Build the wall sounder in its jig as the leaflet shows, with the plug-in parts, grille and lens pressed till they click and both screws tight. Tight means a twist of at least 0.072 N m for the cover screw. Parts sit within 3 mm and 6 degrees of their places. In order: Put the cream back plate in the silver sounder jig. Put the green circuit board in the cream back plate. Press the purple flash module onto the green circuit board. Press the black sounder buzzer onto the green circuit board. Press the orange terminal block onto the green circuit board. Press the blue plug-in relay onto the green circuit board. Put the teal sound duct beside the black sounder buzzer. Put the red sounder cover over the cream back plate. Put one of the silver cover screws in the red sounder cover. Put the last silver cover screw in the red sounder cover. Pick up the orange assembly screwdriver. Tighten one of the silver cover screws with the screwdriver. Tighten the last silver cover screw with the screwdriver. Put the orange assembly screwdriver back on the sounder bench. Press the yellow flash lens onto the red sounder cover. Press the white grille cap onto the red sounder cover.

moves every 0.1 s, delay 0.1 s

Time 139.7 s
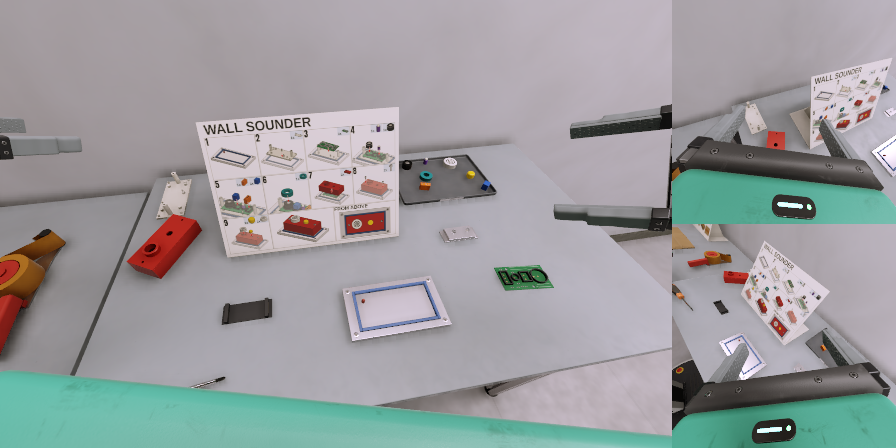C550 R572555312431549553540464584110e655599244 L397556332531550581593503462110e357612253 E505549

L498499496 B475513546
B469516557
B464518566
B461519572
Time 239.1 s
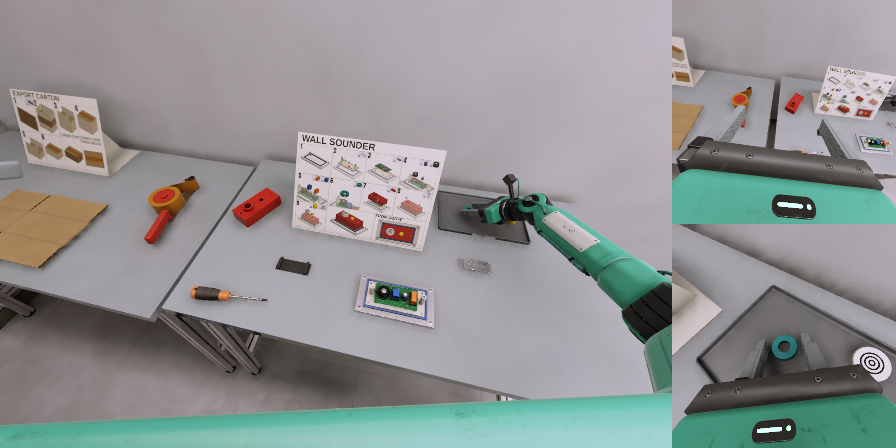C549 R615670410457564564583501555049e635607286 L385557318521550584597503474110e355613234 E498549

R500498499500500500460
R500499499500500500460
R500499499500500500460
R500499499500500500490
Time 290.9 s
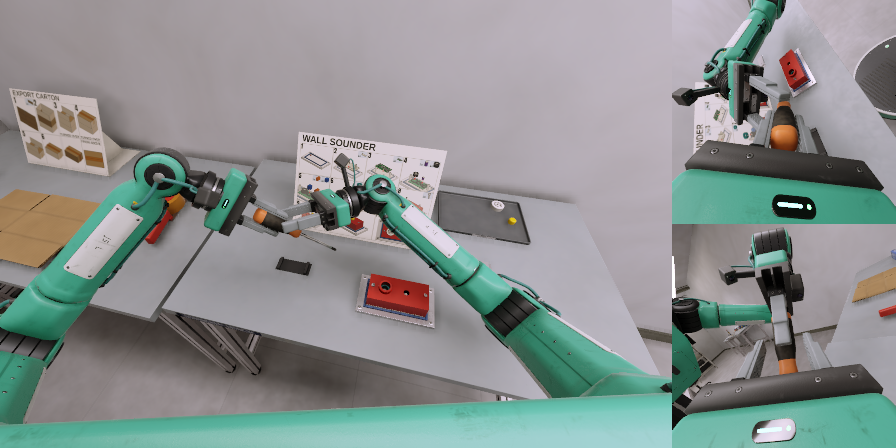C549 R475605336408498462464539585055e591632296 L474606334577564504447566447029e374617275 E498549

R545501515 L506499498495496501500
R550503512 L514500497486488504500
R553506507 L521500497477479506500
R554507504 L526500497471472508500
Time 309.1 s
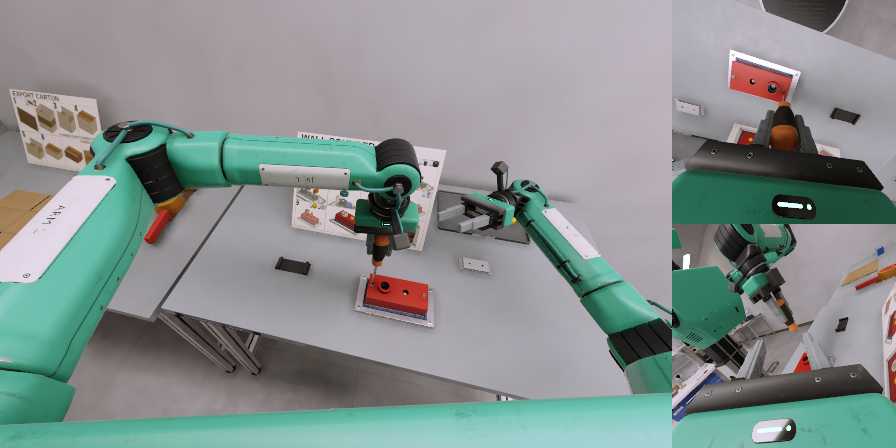C549 R565617347408498461463538585055e631620276 L524622329500600500402500522029e431563325 E498549

L498503499501556501500
L498503499501536500500
L498503499500514500500
hold
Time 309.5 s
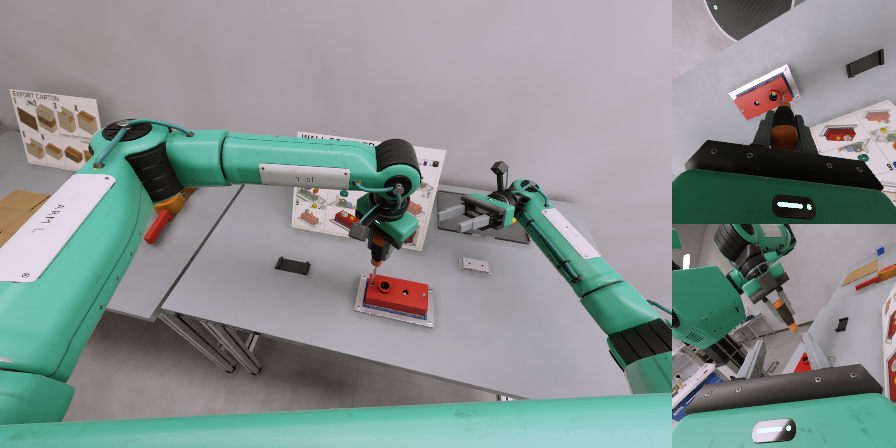C549 R565617347408498461463538585055e631620276 L524622329500600500434500575029e431562325 E498549

hold
L499499499
L499496499500497501500
L499495499500477500500
L499495498500455500500
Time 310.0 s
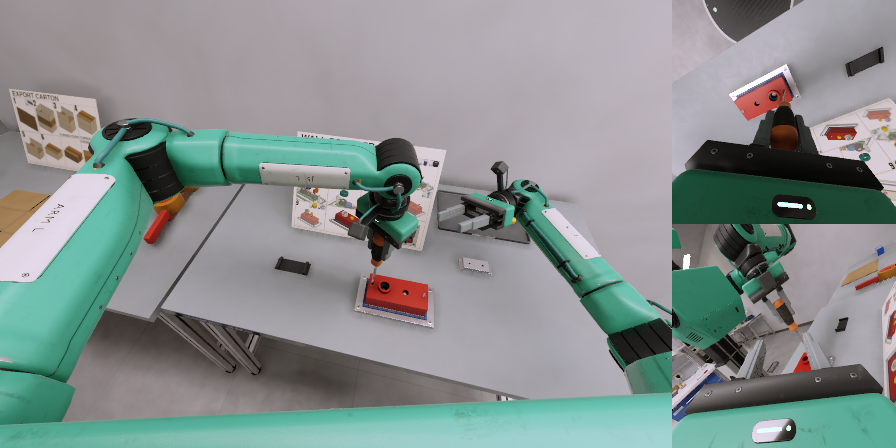C549 R565617347408498461463538585055e631619276 L524621328500600500433500575029e431562325 E498549

L499497498500444500500
L499498499500442500500
L499499499500442500500
L499499499500441500500
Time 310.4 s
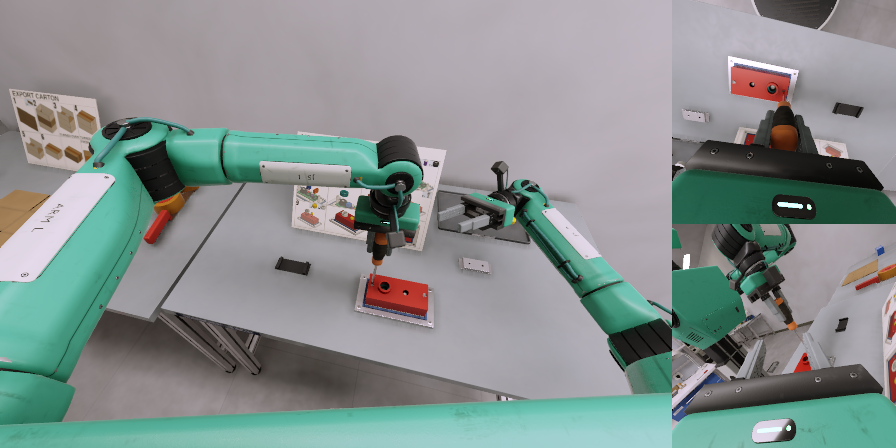C549 R565617347408498461463538585055e631619276 L524620328500600500401500511029e431562325 E498549

L499500499500441500500
L499499499500441500500
L498499498500442500500
L498499498501442500500
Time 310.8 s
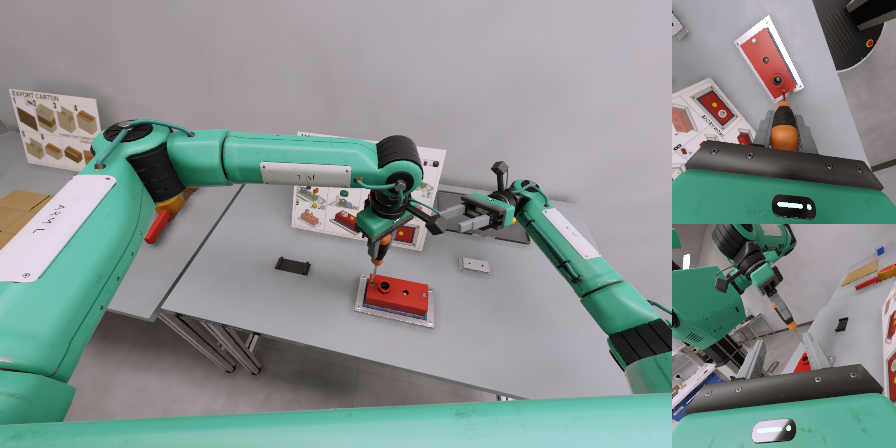C549 R565617347408498461463538585055e631619276 L524620328500600499427499431029e431563325 E498549

L499500499501441500500
L499499499500441499500
L499499499500441499500
L499499499500442500500
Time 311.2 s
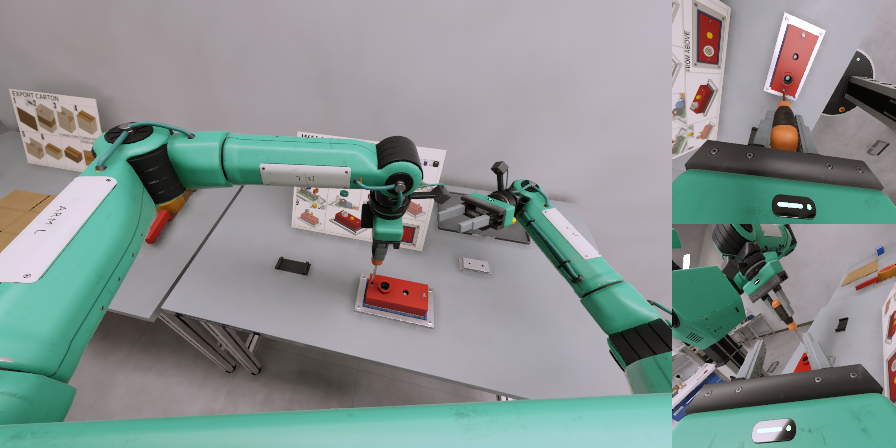C549 R565617347408498461463538585055e631619276 L524621328500600500504500400029e431563325 E498549

L499499499500441500500
L500499499500442500500
L499499499500442500500
L499499498500441500500
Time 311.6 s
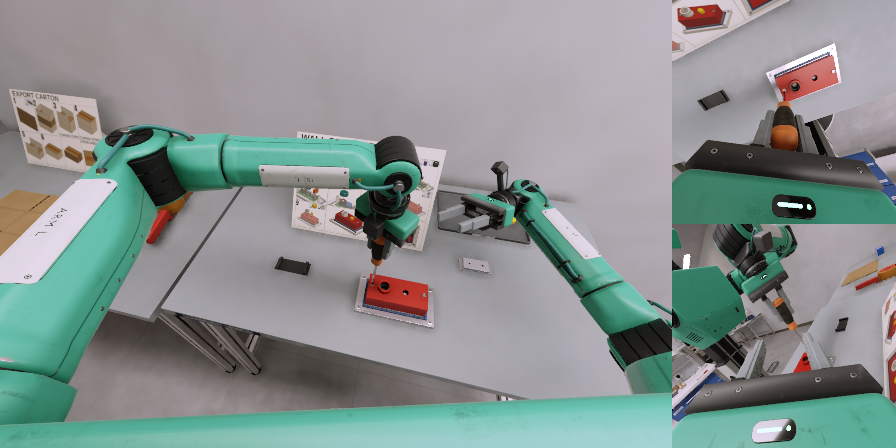C549 R565617347408498461463538585055e631619276 L524621328500600500578500437029e431565325 E498549

L499499498500441500500
L499499499500442500500
L499499499500442500500
L499500499500445500500
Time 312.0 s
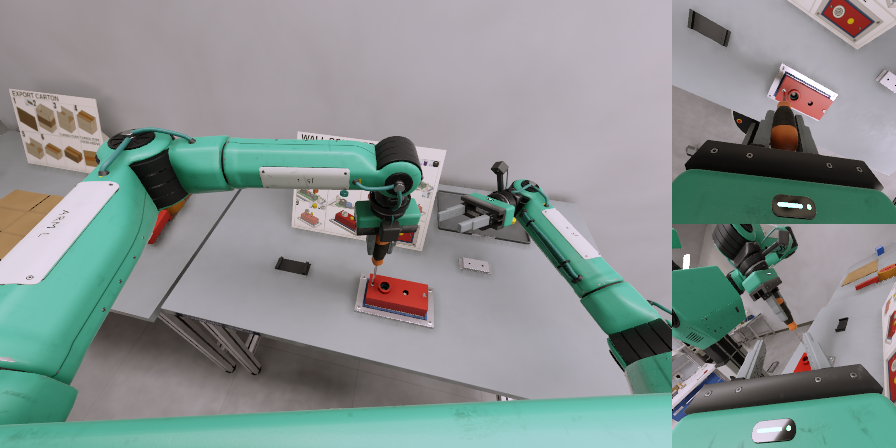C549 R565617347408498461463538585055e631619276 L524621328500600500598500518029e431566325 E498549

L499503498500465500500
L499505499500490500500
L499504499500521500500
L498503499500545500500
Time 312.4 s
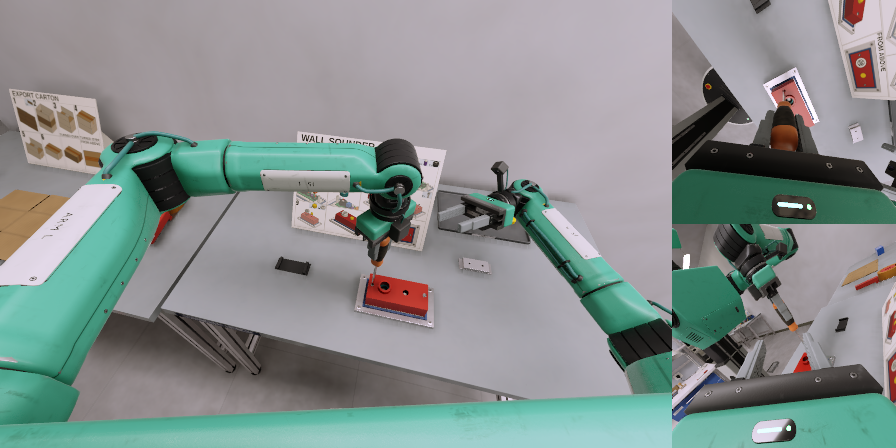C549 R565617347408498461463538585055e631619276 L524622328500600500577500563029e431567325 E498549

L498503499500557500500
L499503499500560500500
L499503499500560500500
L499503499500559500500
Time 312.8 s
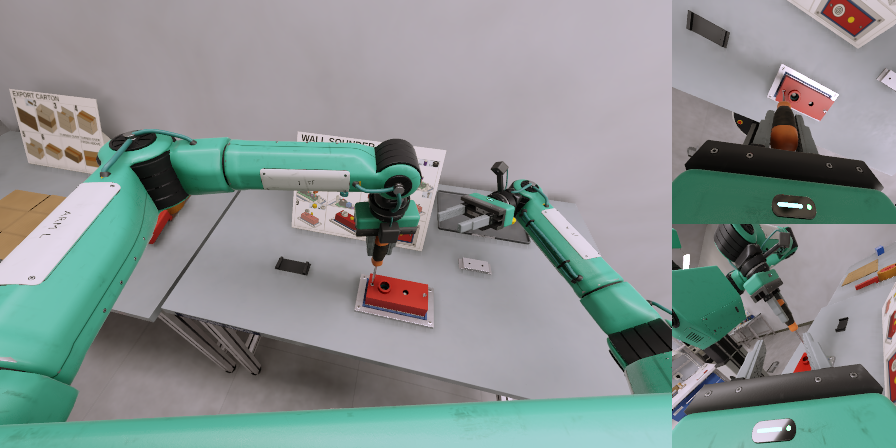C549 R565617347408498461463538585055e631620276 L524622329500600500600500495029e431566325 E498549

L499503499500559500500
L499503499500559500500
L498503499500560500500
L498503499500560500500
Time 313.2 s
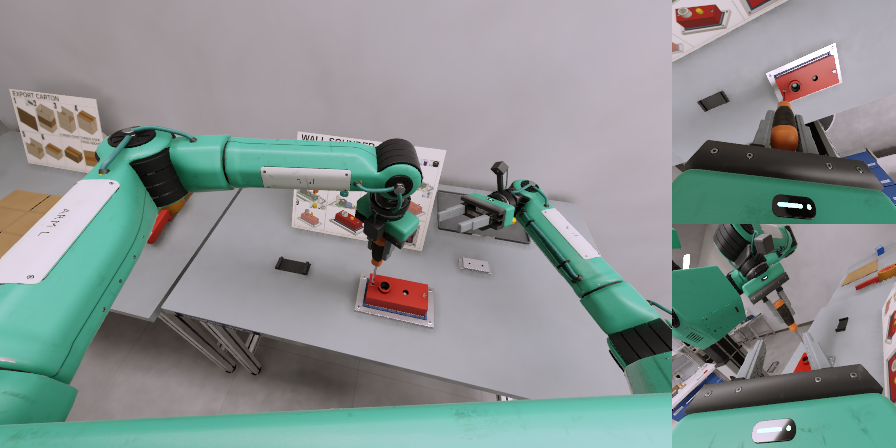C549 R565617347408498461463538585055e631620276 L524622329500600500563500422029e431565325 E498549

L498503498500559500500
L499503498500560500500
L499503499500560500500
L499503499500560500500
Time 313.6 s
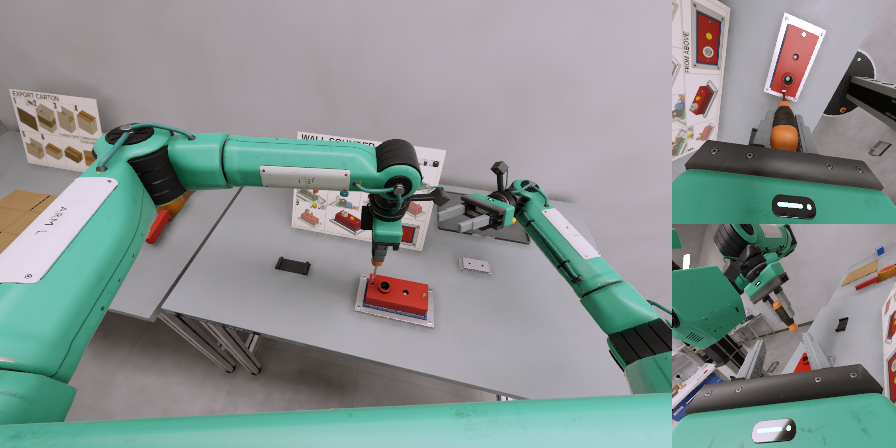C549 R565617347408498461463538585055e631620276 L524622329500600500482500402029e431564325 E498549

L499503499500559500500
L499503499500560500500
L499503499500560500500
L499503499500560500500
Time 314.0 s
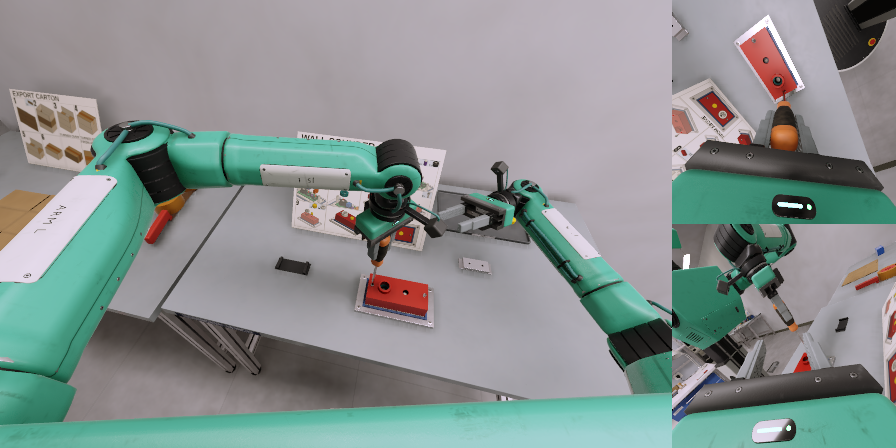C549 R565617347408498461463538585055e631620276 L524622329500600500414500449029e431563325 E498549

L498503499500559500500
L498503499500559500500
L499503499500560501500
L499503498500556501500
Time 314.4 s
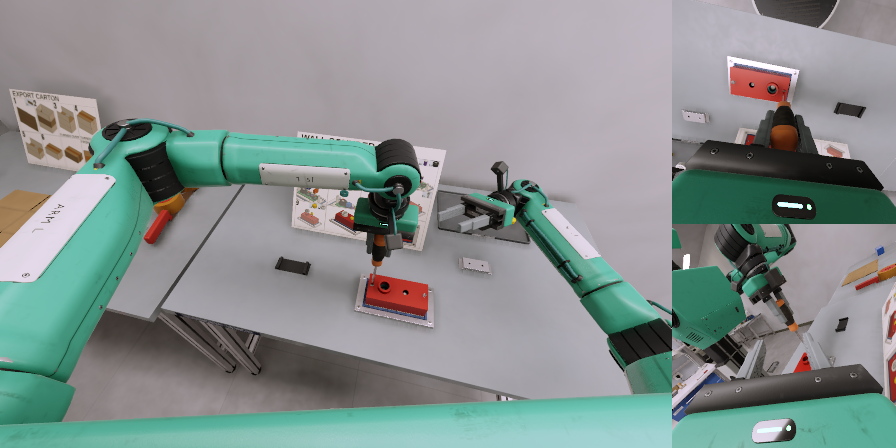C549 R565617347408498461463538585055e631620276 L524622329500600500405500532029e431562325 E498549

L498503498500536500500
hold
L498503499500503500500
hold
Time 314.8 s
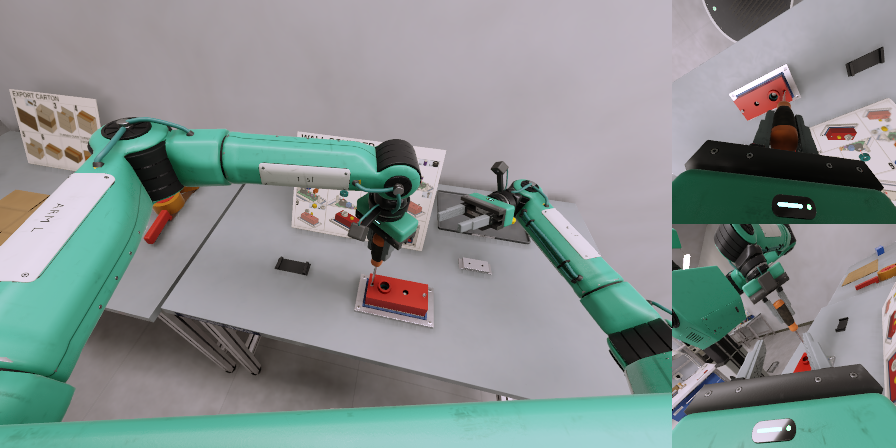C549 R565617347408498461463538585055e631620276 L524622329500600500434500576029e431562325 E498549

hold
L499499499
L499496499500496500500
L499495499500477500500
L498496498500455500500
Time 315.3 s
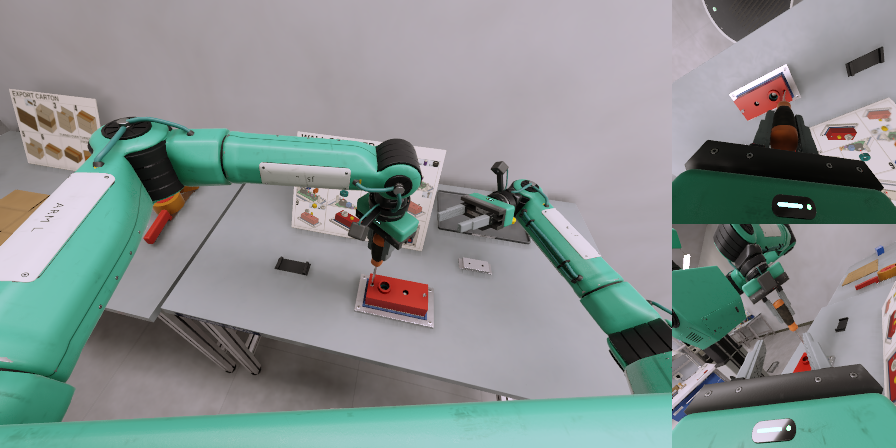C549 R565617347408498461463538585055e631619276 L524622328500600500433500574029e431561325 E498549

L499497498500444500500
L499498499500442500500
L499499499500441500500
L499500499500442499500
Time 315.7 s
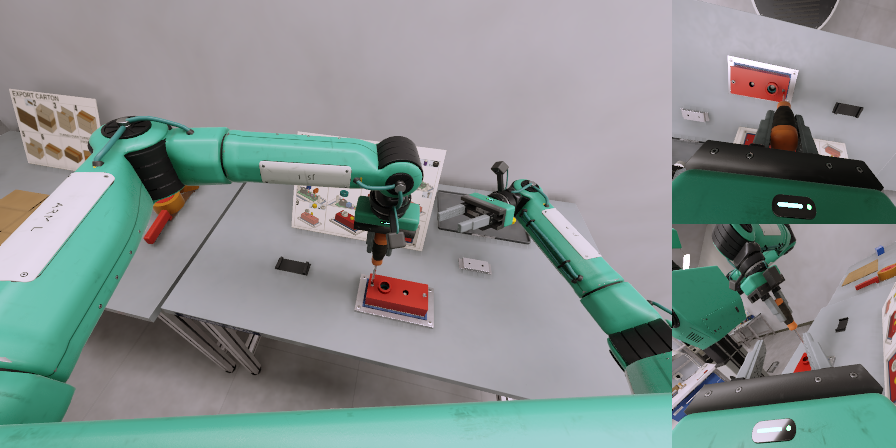C549 R565617347408498461463538585055e631619276 L524621328499600500401499510029e431561325 E498549

L499499499500441499500
L499499499500441500500
L499499499500442500500
L499499498500442500500
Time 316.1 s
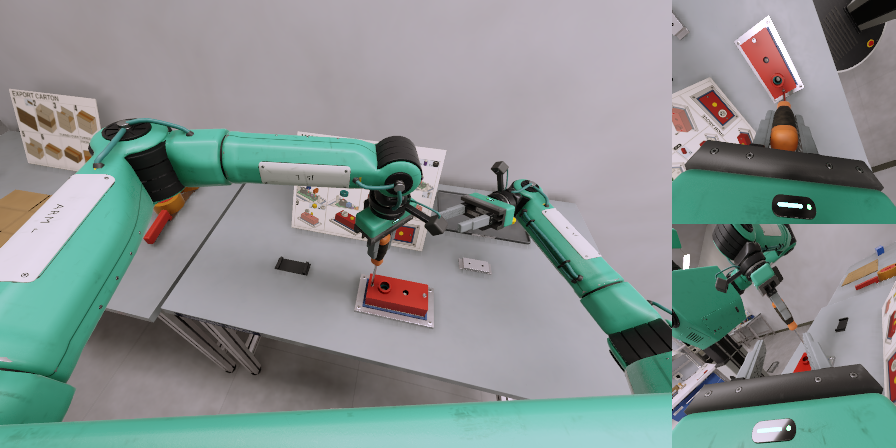C549 R565617347408498461463538585055e631619276 L524621328500600500427499431029e431562325 E498549

L499499498500442500500e499499500
L499500499500441500500
L499499499500441500500
L499499499500441500500
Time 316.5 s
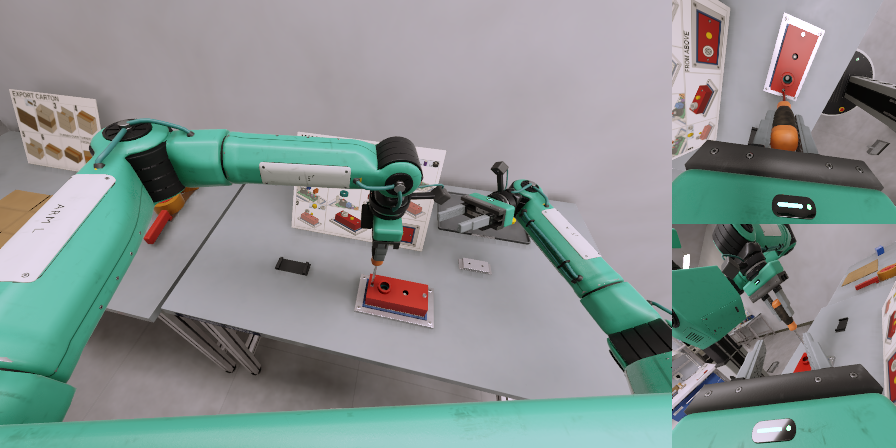C549 R565617347408498461463538585055e631620276 L524621328500600499504499400029e431562325 E498549

L499499499501441500500
L499499499501442500500
L499499498500442500500
L499499498500441499500
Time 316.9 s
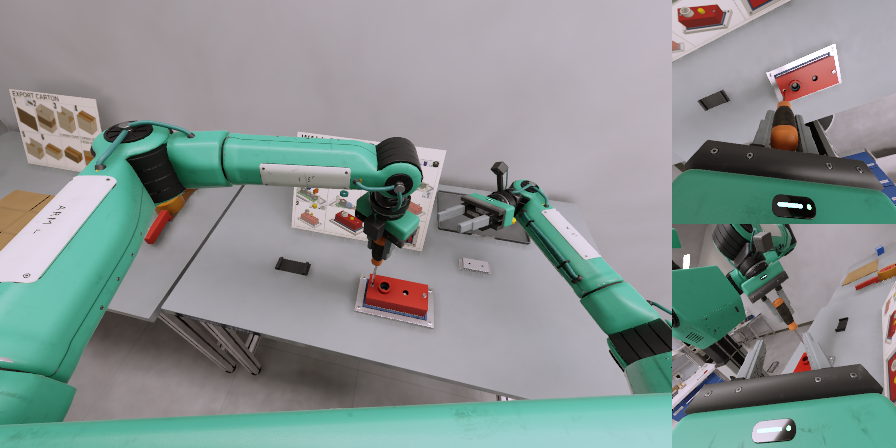C549 R565617347408498461463538585055e631620276 L524621328500600500578500437029e431563325 E498549

L498499499500441500500
L498499499500441500500
L499499499500442500500
L500500499500446500500e500501500
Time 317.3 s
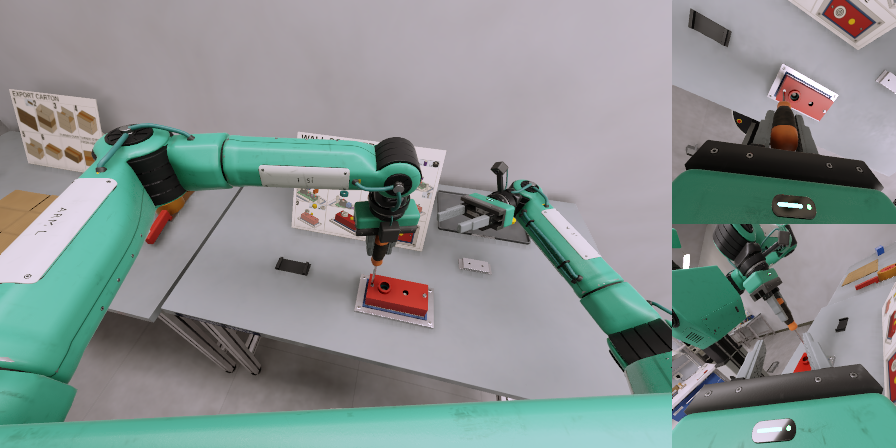C549 R565617347408498461463538585055e631620276 L524621328500600500598500519029e431564325 E498549

L500503499500466500500
L499505499500491500500
L498504498500521500500
L498503499500545500500
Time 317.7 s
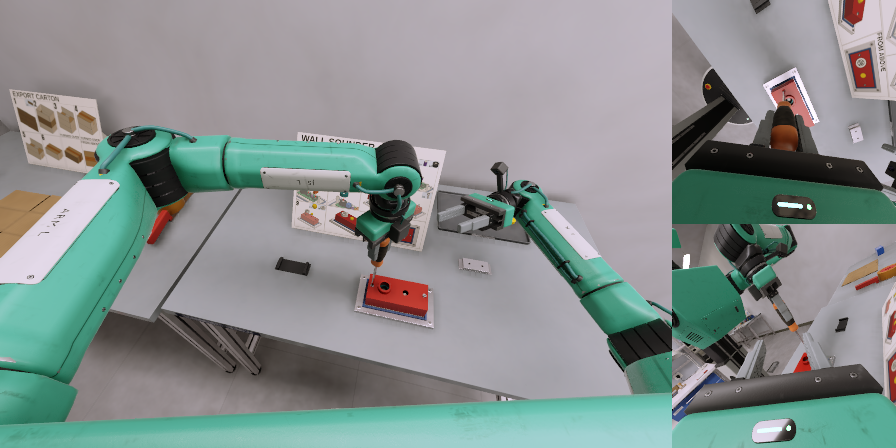C549 R565617347408498461463538585055e631620276 L524622329500600500577500563029e431565325 E498549

L499504499500557500500
L499504499500560500500
L499504498500560500500
L499504499500560500500
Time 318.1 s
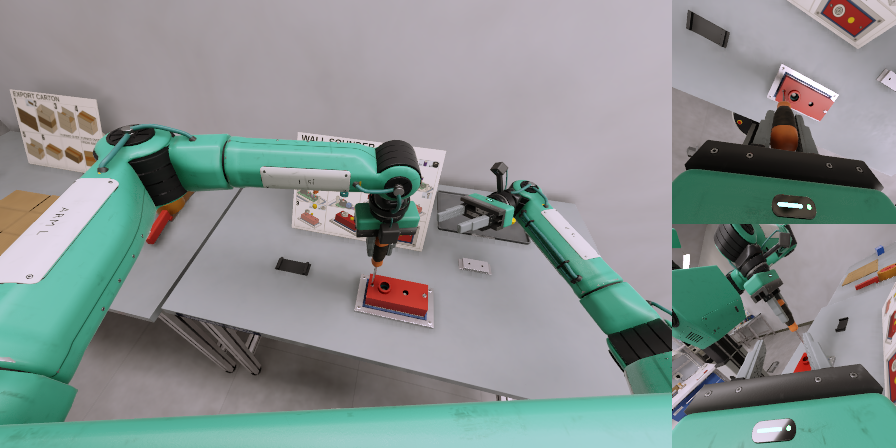C549 R565617347408498461463538585055e631620276 L524622329500600500600500496029e431564325 E498549

L499504499500560500500
L498504499500560500500
L498504499500560500500
L498504499500559500500
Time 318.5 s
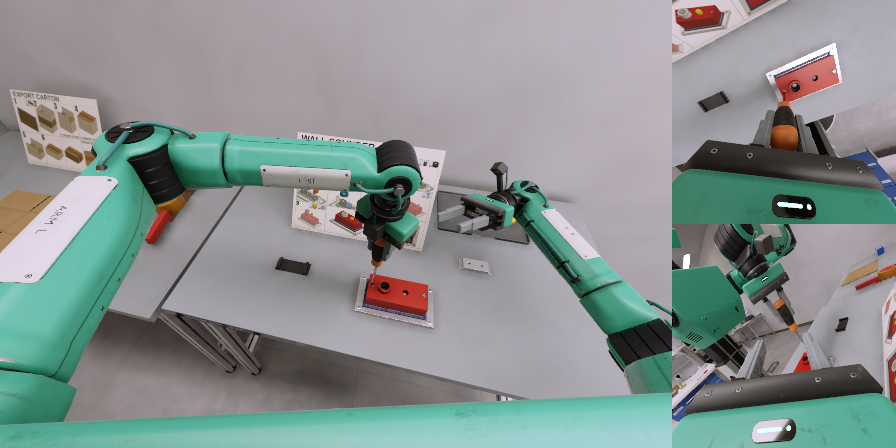C549 R565617347408498461463538585055e631620276 L524622329500600500562500422029e431563325 E498549

L499504499500560500500
L499504499500560500500
L499504498500560500500
L499504498500559500500
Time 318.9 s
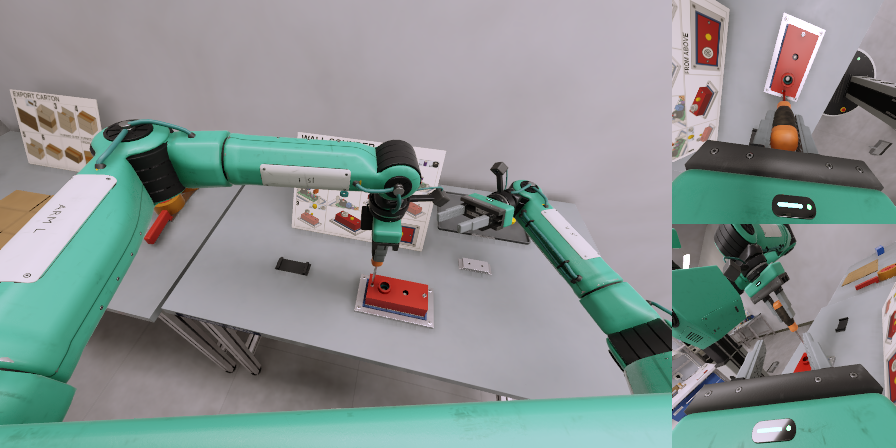C549 R565617347408498461463538585055e631620276 L524622329500600500481500402029e431562325 E498549

L499504498500560500500
L498504499500560500500
L498504499500560500500
L498504499500560500500
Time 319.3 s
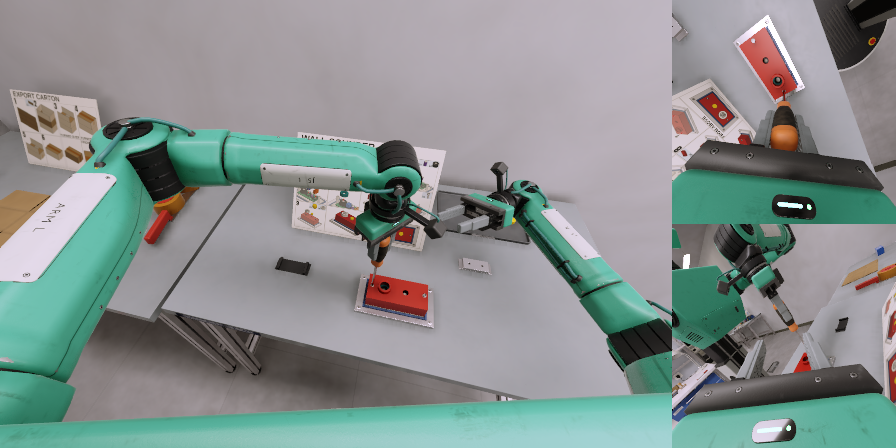C549 R565617347408498461463538585055e631620276 L524622329500600500414500450029e431562325 E498549

L499504499500560501500
L499504499500560501500
L499504499500560501500
L498504499500556500500
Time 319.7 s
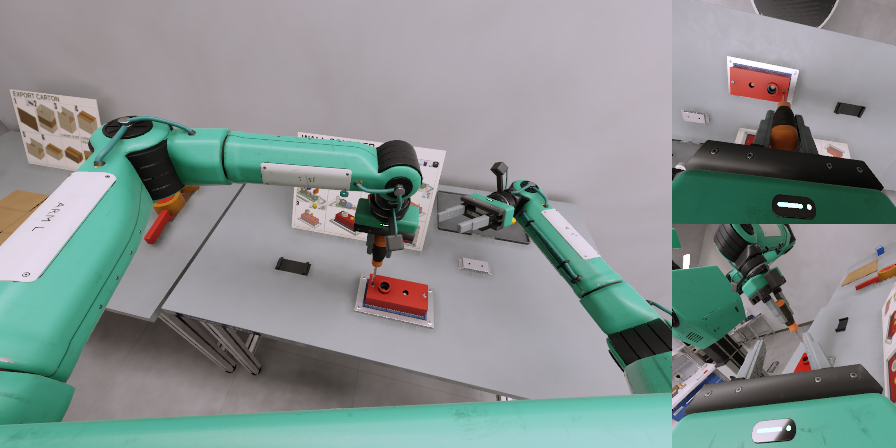C549 R565617347408498461463538585055e631620276 L524622329500600500405500533029e431561325 E498549

L498504498500536500500
hold
hold
hold
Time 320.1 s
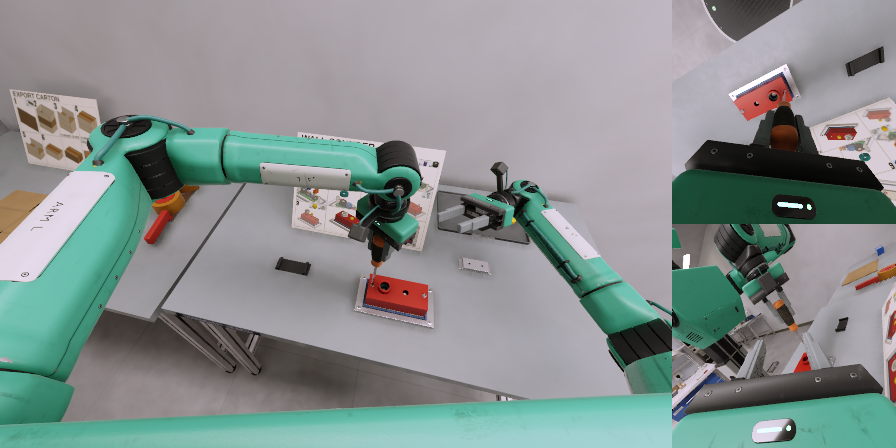C549 R565617347408498461463538585055e631620276 L524622329500600500435500576029e431561325 E498549

L498500499
L498497499500497500500
L499496499500477500500
L499496499500455500500
L499497498500444500500
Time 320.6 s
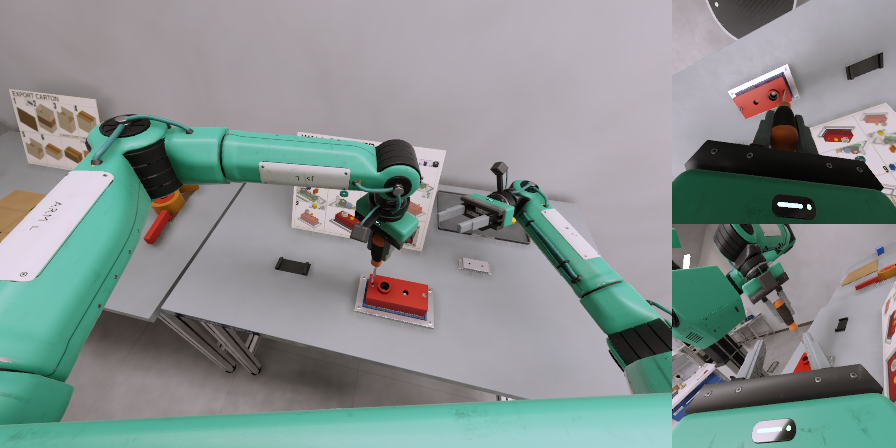C549 R565617347408498461463538585055e631620276 L524622328500600500425500566029e431560325 E498549

L499498498500443500500
L499499499500442500500
L499500499500441500500
L499499499500441499500
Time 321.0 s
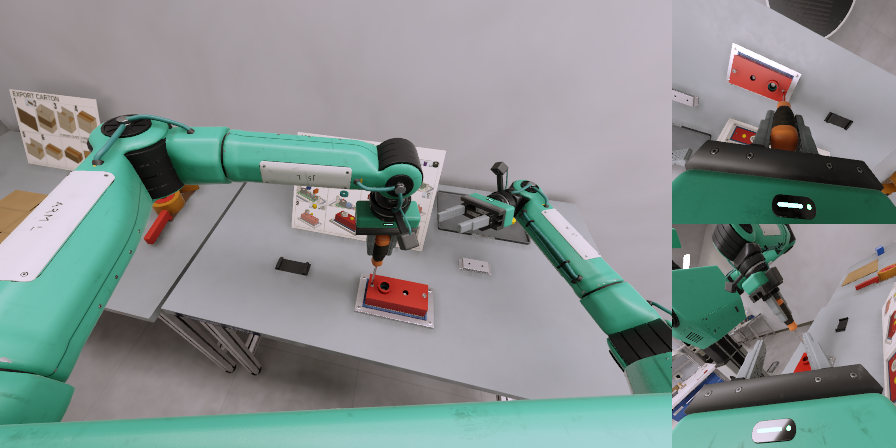C549 R565617347408498461463538585055e631620276 L524621328499600500401499489029e431561325 E498549

L499499499500441499500
L499499499500442500500
L499499499500442500500e501497501
L499499499500441500500
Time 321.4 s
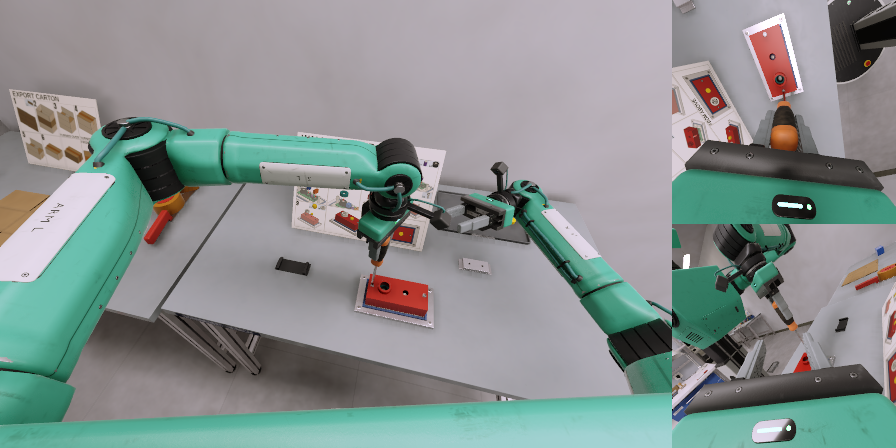C549 R565617347408498461463538585055e631620276 L524622328500600500443499418029e431562325 E498549

R499499499 L498499499500441500500
L499499498500441500500
L499499498500442500500
L499499499501442500500
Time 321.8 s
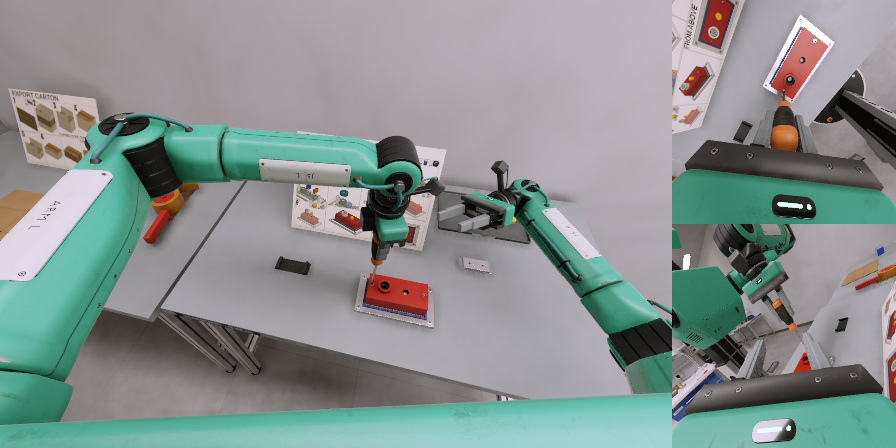C549 R565617347408498461463538585055e631619276 L524621328500600499525499403029e431560325 E498549

L499499499501441500500
L499499499500441500500
L499499499500441499500
L499499499500442500500
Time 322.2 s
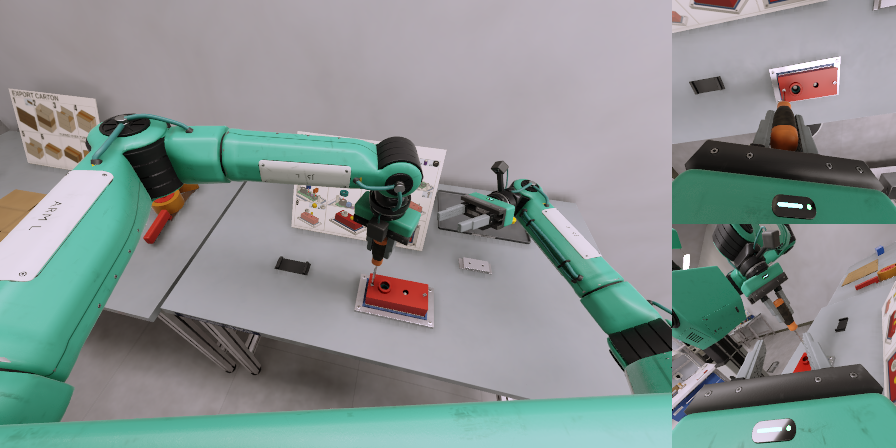C549 R565617347408498461463538585055e631619276 L524621328500600500590500456029e431560325 E498549

L499499499500442500500
L499499498500441500500
L499500498500445500500
L499503499500465500500
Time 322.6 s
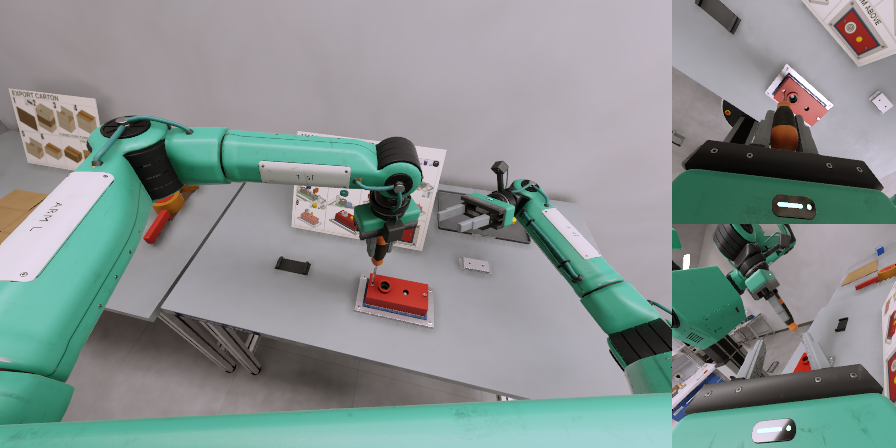C549 R565617347408498461463538585055e631619276 L524621328500600500593500538029e431561325 E498549

L499505499500491500500
L499504499500521500500
L498504499500545500500
L498504499500557500500
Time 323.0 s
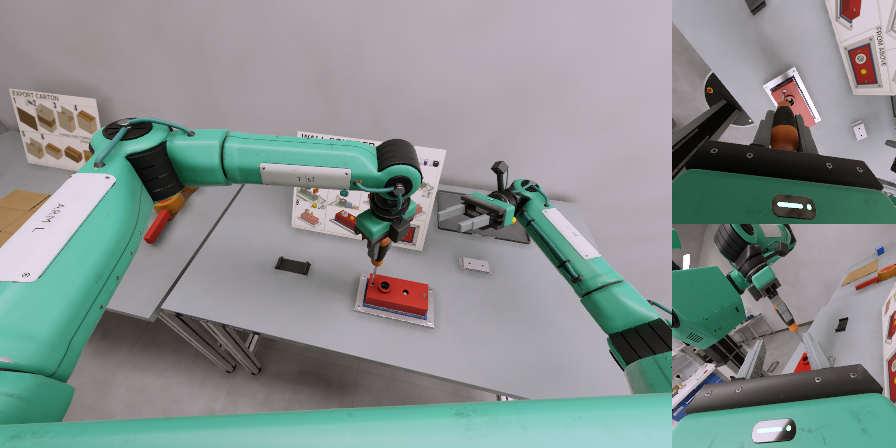C549 R565617347408498461463538585055e631619276 L524622329500600500584500554029e431562325 E498549

L499504499500559500500
L499504499500560500500
L499504498500560500500
L498504498500560500500
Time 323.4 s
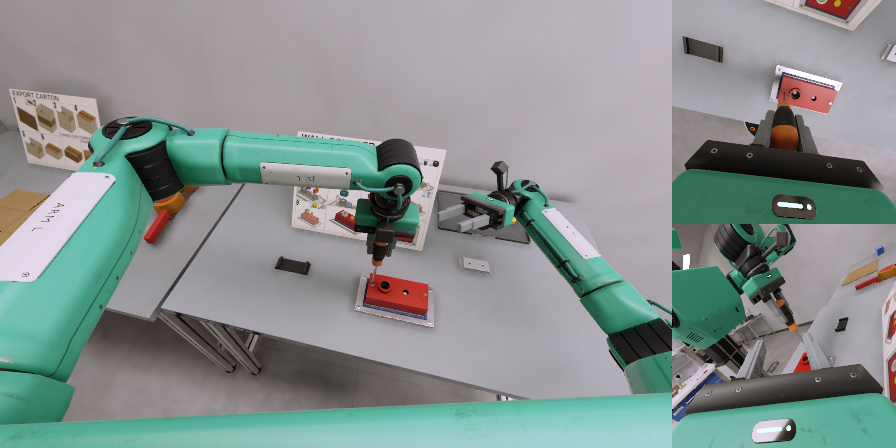C549 R565617347408498461463538585055e631620276 L524622329500600500597500475029e431561325 E498549

L498504499500560500500
L498504499500560500500
L499504499500559500500
L499504499500560500500
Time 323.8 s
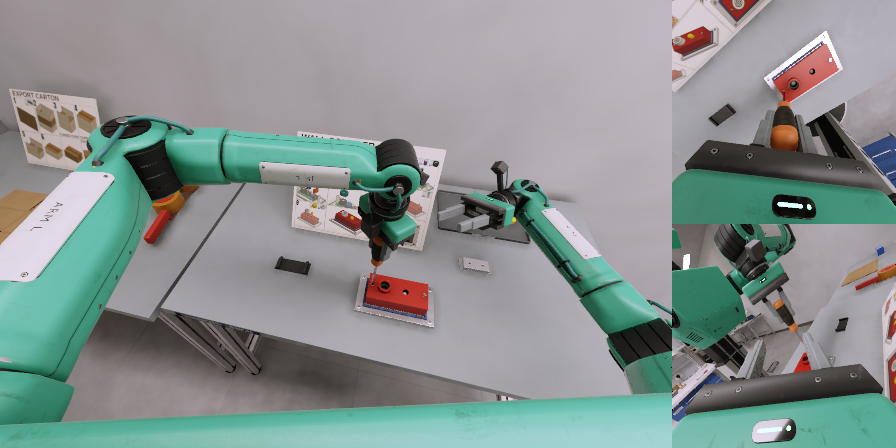C549 R565617347408498461463538585055e631620276 L524622329500600500544500410029e431561325 E498549

L499505499500560500500
L499505498500560500500
L499505498500560500500
L498505499500560500500
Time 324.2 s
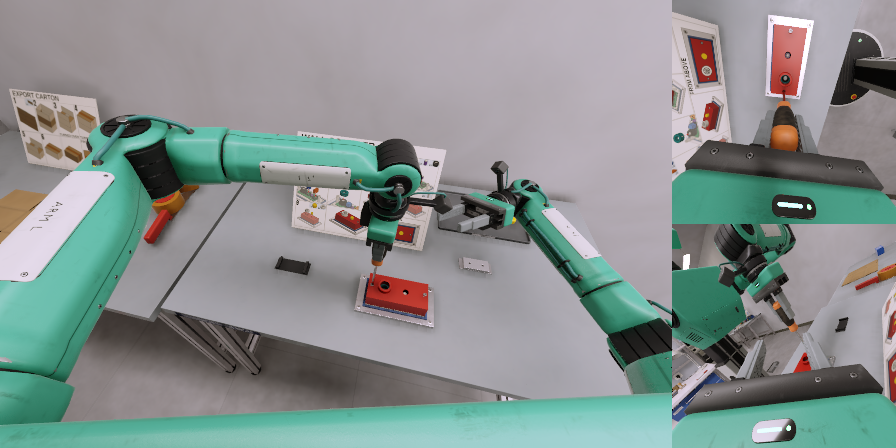C549 R565617347408498461463538585055e631620277 L524622329500600500461500408029e431561325 E498549

L498505499500560500500
L499505499500560501500
L499505499500560501500
L499505499500560501500
